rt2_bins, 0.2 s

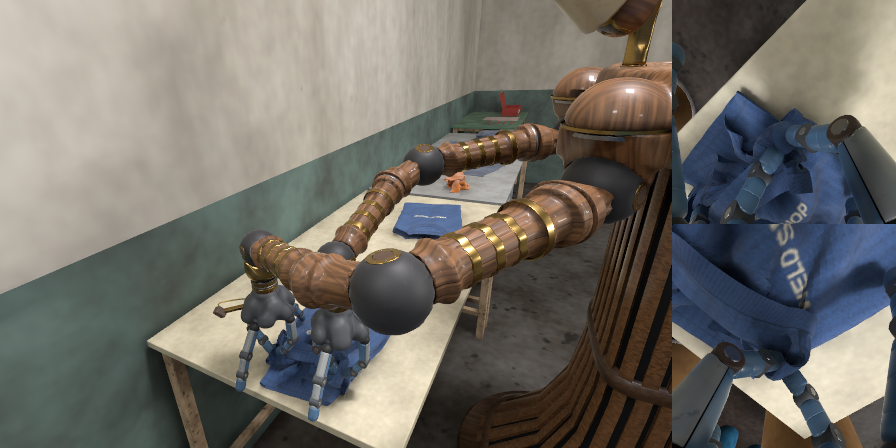R 524 422 851, 0 0 -100, -100 1 0, 5, tips 0 -14 177, 130 0 169, 0 10 174, -132 0 168. L 709 420 852, 0 0 -100, 100 -1 0, 9, tips 0 16 175, 130 0 169, 0 -13 173, -129 0 170. Base. Camera 219 1002 1492, 42 -82 -39, -90 -43 -6

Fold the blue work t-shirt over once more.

0 126 130 128 128 128 128 216 128 122 129 132 128 124 128 135 130 125 128 126 131 130 128 128 128 128 205 128 133 129 132 128 125 128 121 130 122 128 124 128 128 128
